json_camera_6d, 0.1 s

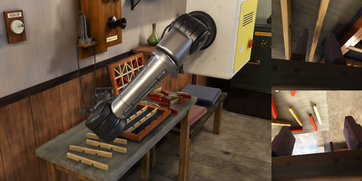R 255 -100 1790, 1 94 35, 53 -30 80, 94. L -129 185 1301, 1 94 35, 33 -33 88, 32. Camera 668, -1 -94 -35
{"right": {"position": [0.255, -0.100, 1.790], "rotation": [-0.851, -0.180, 0.493, 0.525, -0.302, 0.796], "gripper": 0.094}, "left": {"position": [-0.129, 0.185, 1.301], "rotation": [-0.943, -0.109, 0.316, 0.334, -0.332, 0.882], "gripper": 0.032}}

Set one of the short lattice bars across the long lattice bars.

{"right": {"position": [0.255, -0.100, 1.790], "rotation": [-0.851, -0.180, 0.493, 0.525, -0.302, 0.796], "gripper": 0.094}, "left": {"position": [-0.130, 0.202, 1.308], "rotation": [-0.939, -0.114, 0.324, 0.343, -0.330, 0.879], "gripper": 0.025}}
